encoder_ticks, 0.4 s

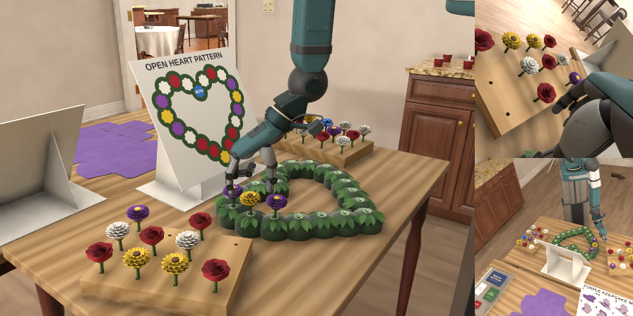R joints -14 75 104 -36 0, 537 136 139, 0 0 -100, 97 24 0, 42, tips 15 7 125, 15 86 125, 6 43 74. Torso joints 966. Camera 490 875 506, 9 -92 -38, -100 -9 -1
1887,2902,3228,1642,2048,42,15,7,125,15,86,125,6,43,74,966

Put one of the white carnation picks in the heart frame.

1833,2940,3041,1789,2049,43,15,8,125,15,87,125,6,43,73,966
